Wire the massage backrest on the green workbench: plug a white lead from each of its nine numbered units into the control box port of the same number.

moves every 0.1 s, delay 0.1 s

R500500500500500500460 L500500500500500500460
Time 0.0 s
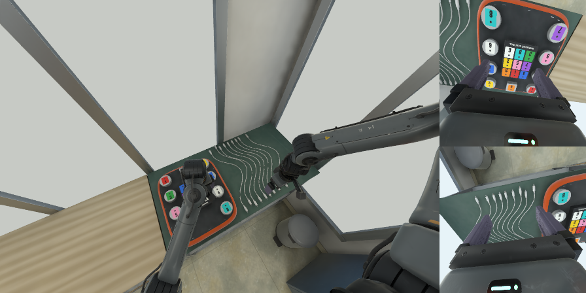C555 R564668308500600500411500454094e614544298 L478670304500600500411500454094e459644221

R501500501501500501460 L495500498500500501460
R502500501503500502460 L488501494501500502460
R504501501507499503500 L477503489502500503500
R506503500510496505460 L467505485503500505460
R505504497512493507460 L462506483504500507460
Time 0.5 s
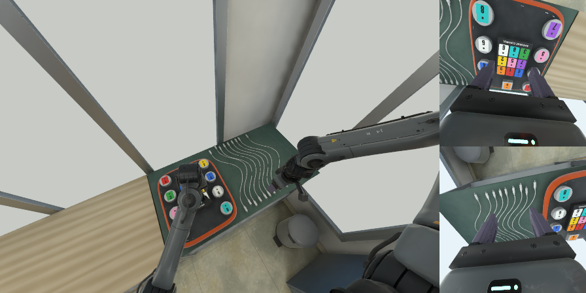C555 R565668309496600507412500452061e619546295 L470671300496600502412498453065e455645218

R502505494513489509472e528507473 L464507484505500509468
R500506491513485509500e514491480 L465508487506501510500
R500507488513482510500e508486484 L467509491506503510500
R499509483512478511500 L468509492506506510500
R496510478511472513500 L469510494506512512500
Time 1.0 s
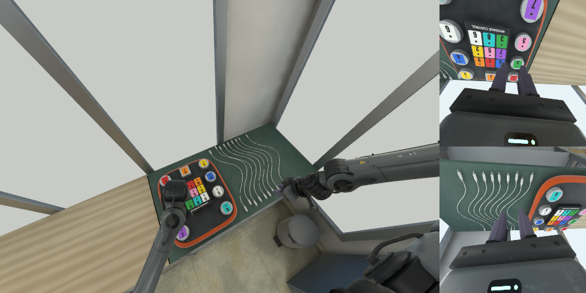C555 R566672303471592527431499427026e632547281 L449675293478596515411486457026e436649203

R492511473510466515500 L469511496505518514500
R487511470509463517500 L472512498502524517500
R484511467507462518500 L476511501499529519500
R481511466504462515500 L480510504496533521500
R479511464501462512500 L485510506494536523500
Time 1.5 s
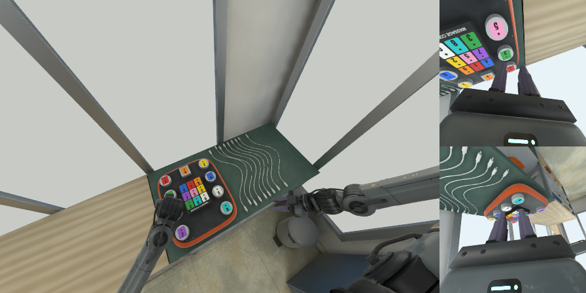C555 R560677288435576509486499401026e636554280 L436681292461587530408460495026e422647194

R477511463500462507500 L489510509492536525500
R475510462500463503500 L492510511491534525500
R474509464499465500500 L496508512490530524500
R475508466499467499500 L500508512490528523500
R474508465500466499500e488586488 L503508514488527522500
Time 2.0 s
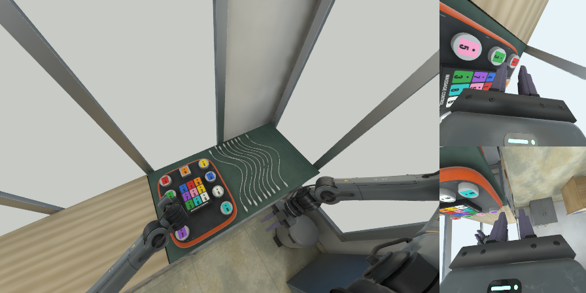C555 R545683266440569459556500417026e640586274 L432686298447570548457429556026e402628205

R470508462500464499500 L505508517486527522500
R466507460500463499500 L509508520484528522500
R464507458501463499500 L510507521482527521500
R464507459501464500500e423556527 L513507521482526520500
R465507461501466500500e419531537 L514506520483525518500
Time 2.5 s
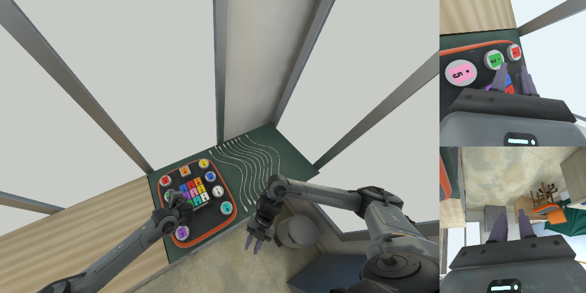C555 R529687246473569432593501464026e620622276 L435690308446564555515443581026e404621219

R466506464501469499500e415513541 L514505520483523517500
R467505466501471499500e413503535 L514505520483523518500
R470505466501473499500e411499524 L516505519483523518500
R474504470501477499500e419494514 L514503516486520516500
R478504476500481500500e431490507 L511502512488516513500
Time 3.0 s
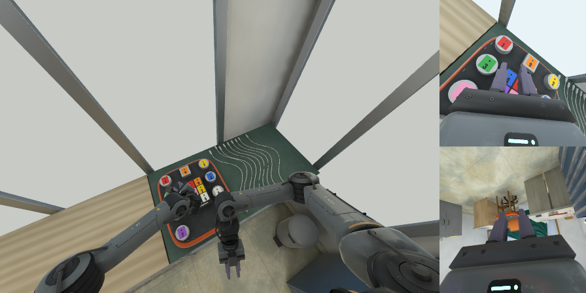C555 R511690226514569429598500519026e574630294 L443693319449564558564483575026e414617232

R484503483500487500500e451490503 L508501509492511509500
R490501490500493500500e470493501 L506501506495507505500
R496500495500496500500
hold
L500501500500500500500
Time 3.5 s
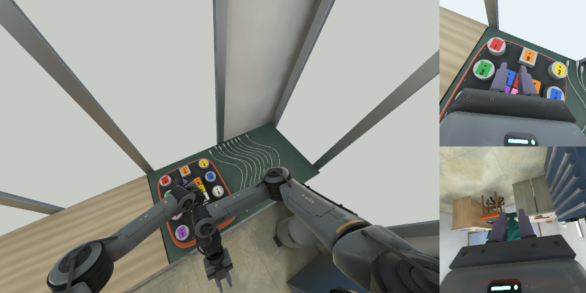C555 R504691220527569433593500537026e550626296 L446694322450564558576500565026e419614238

hold
hold
B503496500
B508489500
B514480500
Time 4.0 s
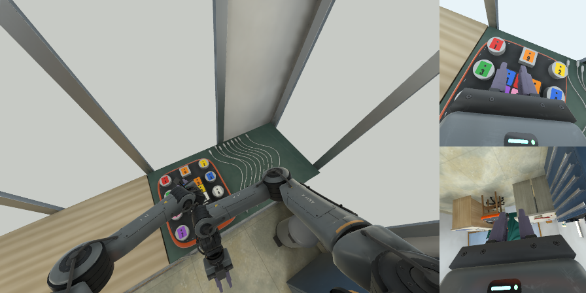C555 R504691219526569433593500537026e550626295 L446694322450564558576500565026e419614238

B521471500
L501499501 B526463500
R500500502 B531456500
B534451500
B536449500
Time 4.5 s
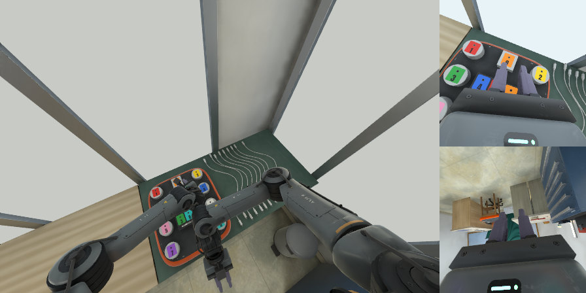C555 R504691220526569433593500537026e548626293 L446694322450564558576500565026e418614235

B538447500
B538447500
B536449500
B534452500
B531457500
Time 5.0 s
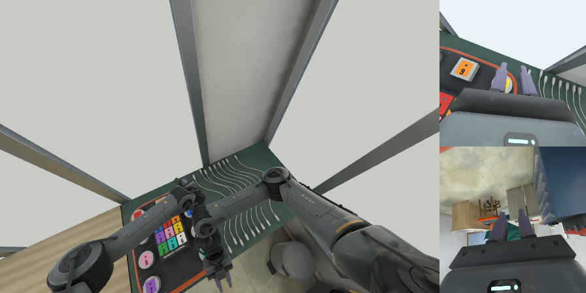C555 R504691220526569433593500537026e548626293 L446694322450564558576500565026e418614235

B526463500
B521471500
B515479500
B508488500
hold
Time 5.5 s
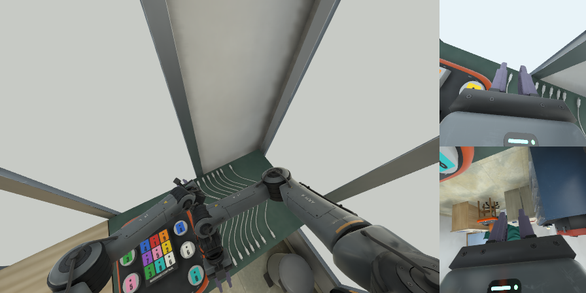C555 R504691220526569433593500536026e550626296 L446694322450564558576500565026e419614238

hold
hold
hold
hold
hold
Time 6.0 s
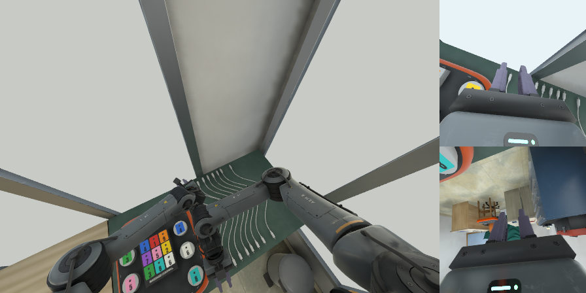C555 R504691220526569433593500536026e550626296 L446694322450564558576500565026e419614238

hold
R500503500e500503500 L500503500e500503500
R500509500e500510500 L500509500e500510500
R500517500e500517500 L500517500e500517500
R500523500e500521499 L500523500e501521500
R500526500e500522499 L500526500e502521501
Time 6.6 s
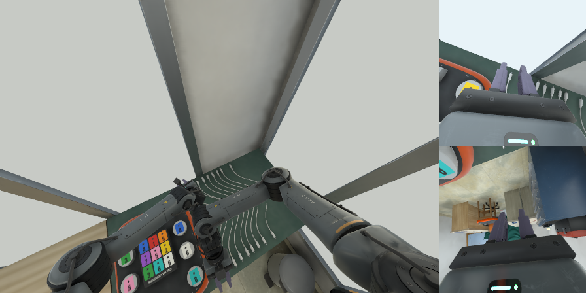C555 R504692220526569433593500536026e550626296 L446694322450564558576500565026e420614238

R500524499e500522499 L500525499e501521501
R500522500e500521500 L500522500e500521500
R500520500e500520500 L500520500e500521500
R500519500e500520500 L500519500e500520500
R500519500e500520500 L500519500e500520500
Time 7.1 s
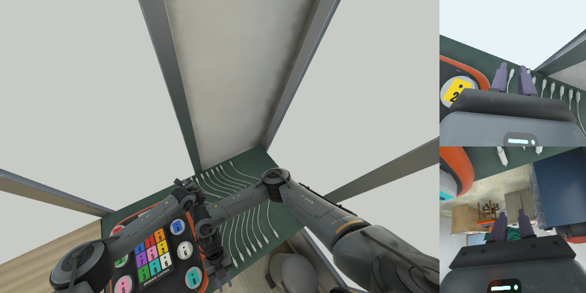C555 R504693220526569433593500537026e550628295 L446696322450564558576500565026e420615238

R500519500e500520500 L500519500e499520500
R500517500e500519501 L500517500e498520499
R500511500e500516502 L500511500e497517499
L499505500
R500501501
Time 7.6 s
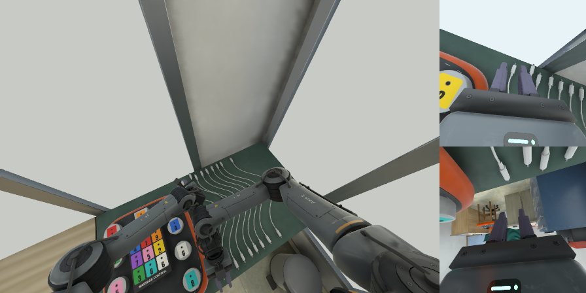C555 R504691220526569433593500537026e550626296 L446693322450564558576500565026e419614238

hold
hold
hold
R500502499 L501502500
R500504500e498496503 L501504500
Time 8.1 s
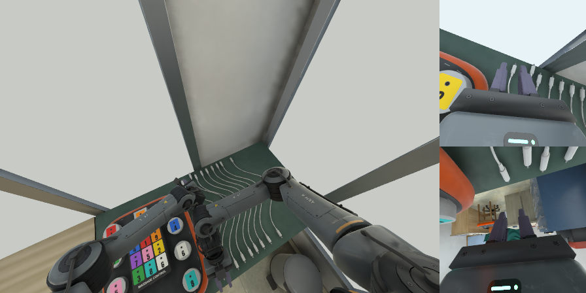C555 R504691220526569433593500536026e550626296 L446694322450564558576500565026e419614238

R501507500e497494504 L501507500
R501509501e497496503 L501509501
R500509500e498497502 L501509501
R501509500e498497502 L502509500
R501507500e498496502 L502507500
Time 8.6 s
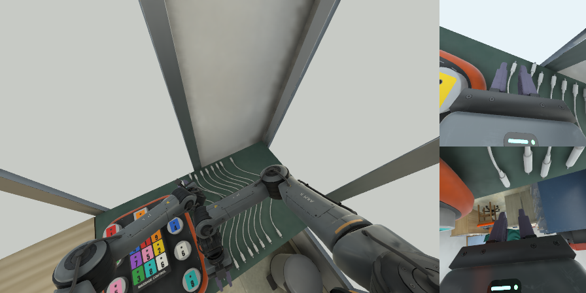C555 R505695220526569433593500536026e548624297 L447697322450564558576500565026e421614239

R500505501e498496502 L501505500
Re499497502
R500501500500501500500
L500500500
hold
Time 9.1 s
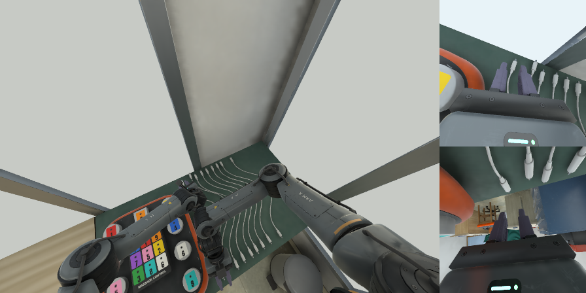C555 R505697220526569433593500536026e548623298 L447699322450564558576500565026e423615239

R499501501 L500501501
R498504504e496496501 L498503503
R497507507e493493503 L496506506
R494513511e490493502 L494511510
R493518514e490496500 L494515513
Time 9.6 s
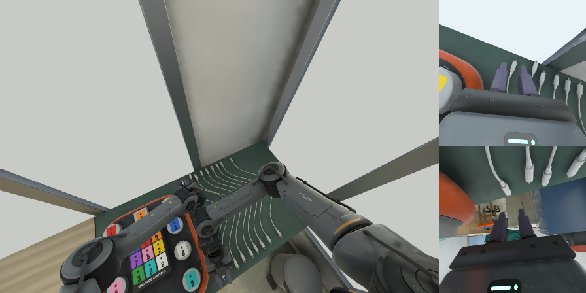C555 R504699221526569433593500536026e546621298 L446701324450564558576500565026e424615240

R494519512 L494515511
R495519509 L496515508
R498515504 L498512503
R500510501 L500508501
R500505500 L500504500
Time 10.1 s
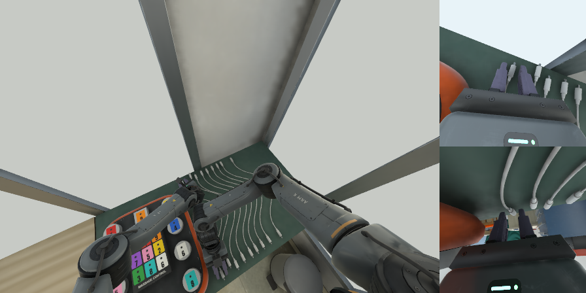C555 R501709227526569433593500536026e542622296 L444709329450564558576500565026e431617242

hold
hold
R499501500501500501474 L500502500500501500474
hold
hold
R500501500500500500500
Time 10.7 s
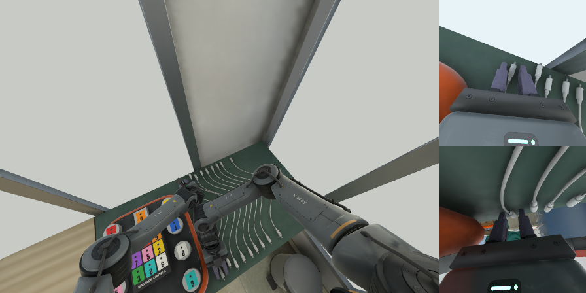C555 R501709227526569433593500536026e542622296 L444709329450564559576500564026e430616242

hold
hold
hold
hold
hold
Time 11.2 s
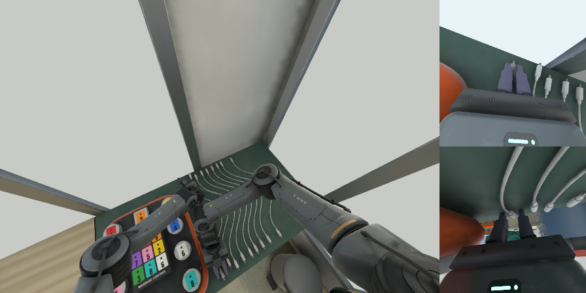C555 R501709227526569433593500536012e542622296 L444709329451564559577500564010e430616242

hold
hold
hold
R499495500 L500495499
R499486500 L500487499
R499471501 L500471499
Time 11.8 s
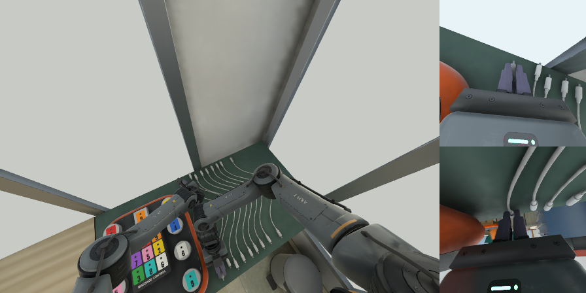C555 R501708227526569433593500536010e542621297 L444708329451564559577500564010e430616242

R498459504e504477517 L500459498500499500500
R495450507499500502500e503468521 L499451496501498498500
R493446508498500504500e508469520 L497446494503498496500
R490444510497500507500 L493443493505497493500
R487445513496500510500 L489445491507495491500
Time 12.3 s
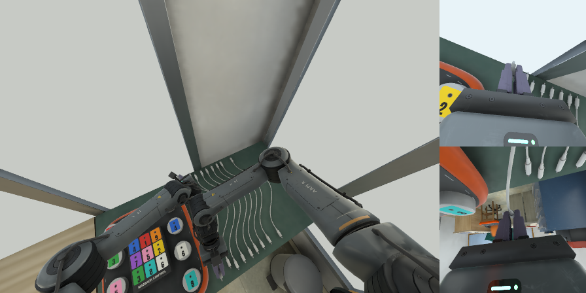C555 R499683230522570432593505536010e545609306 L444683326453565560575494566010e417611238

R483449515496500514500 L485449491508494487500
R480455516497499517500 L481454491509493484500
R477467517498499521500 L476467490510491481500
R475479517499500524500 L473480489511489478500
R474491516502500526500e526504501 L472491488511488475500
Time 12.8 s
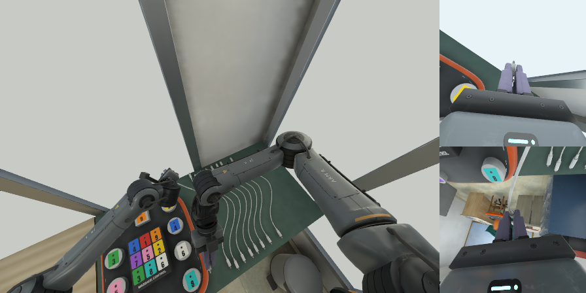C555 R487659240497570429584540536010e559597313 L432659320465567565556459572010e398612219

R473498516505500528500 L471497487510487472500
R472500515508500528500 L471500486509487471500
R473500514511500526500 L472500487508487472500
R473500513514500525500 L472500487506486472500
R474500510516499524500 L472500487504486471500
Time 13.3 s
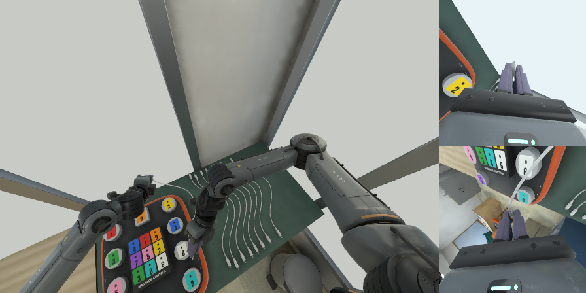C555 R472658248461571441555569547010e569601313 L416658313484570570506430571010e387613197

R475500509519499522500 L472501486502486471500
R475501508521500519500 L473500485500486472500
R474501507522500517500 L476500483498486472500
R473500508524499514500 L479500481497486472500e492492479
R470500509526499511500 L482501478496485473500
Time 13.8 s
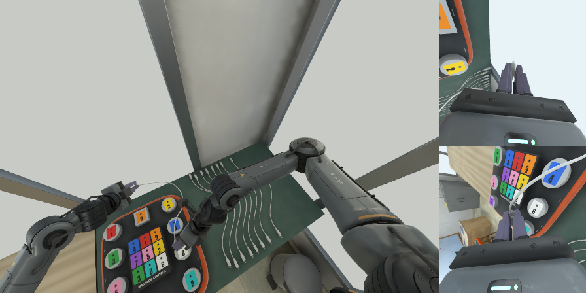C555 R459658252439571466532562571010e568603311 L404658306503573569455439566010e384612186

R467499510527500509500e467497500 L486500476494485474500
R468500510526500506500 L491501475493486476500
R470502511525499503500 L495502476493486477500
R472506510522499501500 L498507478493488480500
R473510509518500499500 L502511479493490484500
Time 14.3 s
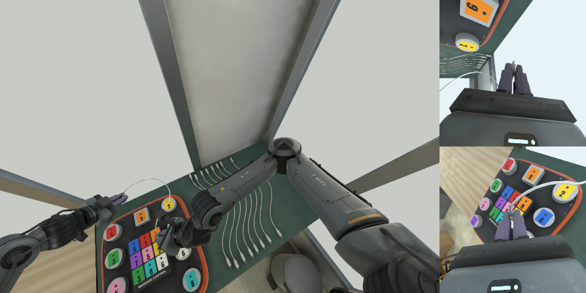C555 R441659258430572502525521595010e546602309 L398660291520575563417480552010e382608174

R476514510515500499500 L506516481494491487500
R479517510512500498500 L508519484495493490500
R483518509509500498500 L510521487496495493500
R486518508506500499500 L510521489497497496500
R490518506 L508520493499499498500
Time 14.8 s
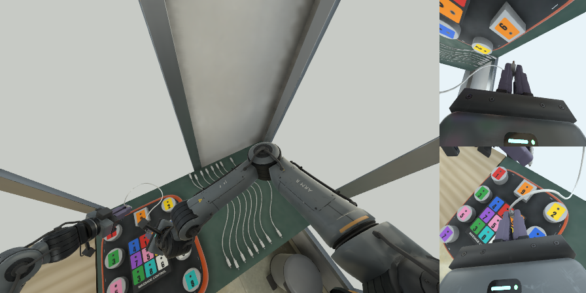C555 R430668263433572517525500597010e533602304 L402670283526577559409499542010e383611168

R494516504 L506518496500500499500
R498511503 L504513498
R500507501 L501508499
hold
hold
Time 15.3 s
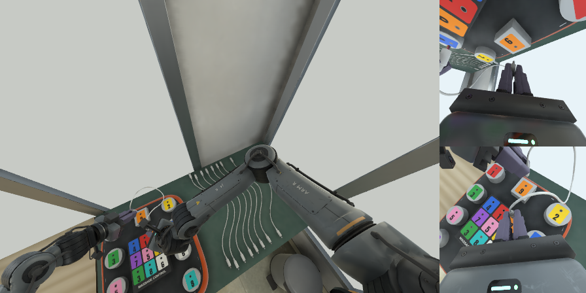C555 R428674264433572517525500597010e532603303 L404676282527577559409500542010e384613167

hold
hold
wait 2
R500503500 L500502500500499500500
R500506500 L500505500
R500509500 L500508500
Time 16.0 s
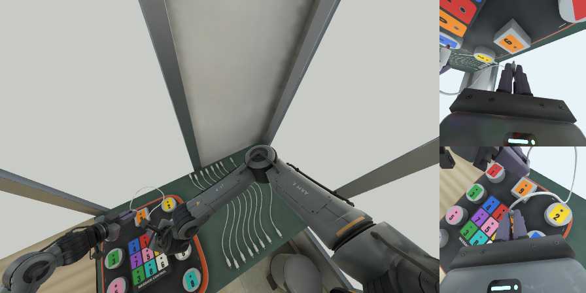C555 R428675264432572517525500597010e532604303 L404677282526577559409500541010e384613167

R500511500 L500511500
R500513501 L501513500
R500513500 L501513500
R500512500 L500512499
R500510500 L500511499
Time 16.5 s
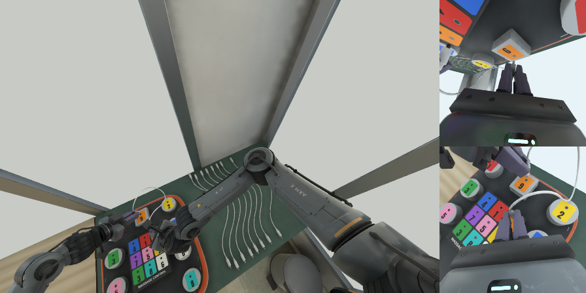C555 R428681264432572517525500597010e532605302 L404683282526577559409500541010e386615168

R501509499 L500509499
R501507499 L500507499
R501506500 L500506499
R502507500500500499500 L500507499
hold
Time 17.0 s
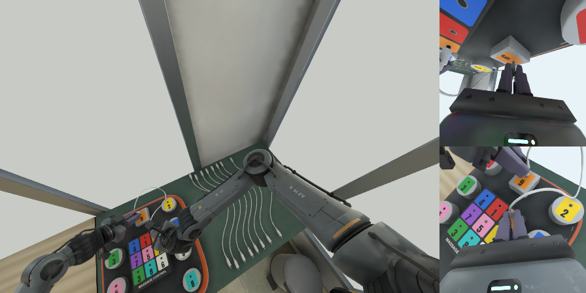C555 R428685264432571517525500597010e532607301 L404686281527576559409500541010e387617167

hold
hold
R502508499 L501508497
R503511499 L501512497
R504513499 L501515496
R506515499500499498500 L501516495
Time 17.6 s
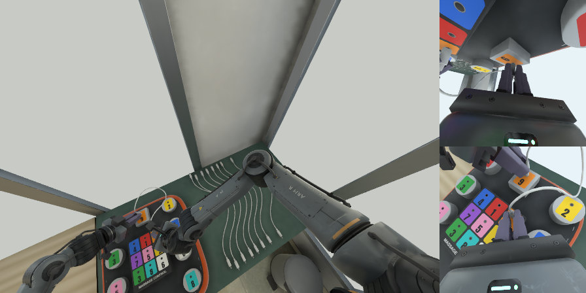C555 R428686264432571518525500597010e532607301 L404687281527575560409500541010e387617167

R506514499 L501514494
R507515499 L501516493
hold
hold
R504510499 L501510496
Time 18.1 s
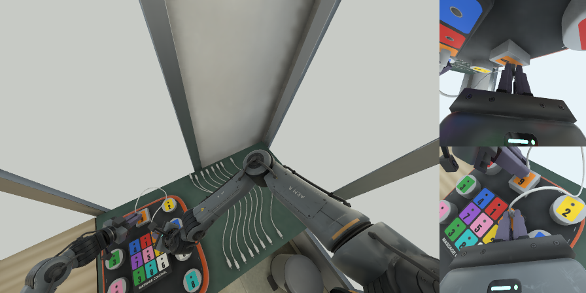C555 R428686264430569518525500597010e532607301 L404688281528574562409499542010e388618166

R502505500 L500504498
R500501500 L500501499
R499499500 L500499500
L500498501
hold
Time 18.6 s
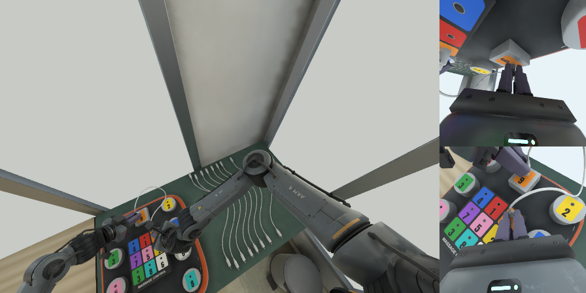C555 R428686264433572517524500597010e531607301 L404687282526577559409500541010e387617168

hold
R499499500500500500510 L500499500500500500510
R499500500500500500509 L500499500500500500509
hold
L500500500
R501501501
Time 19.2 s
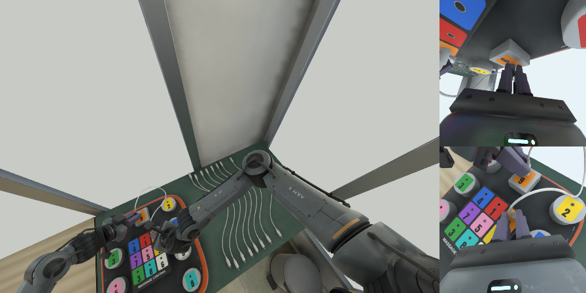C555 R428686264433572517525500597020e531607301 L404687282526577558409500541011e387618168

R502500501 L499500499
R504496499 L498496496
R507491498 L497491493
R512484497 L495483489
R515477496 L494475488
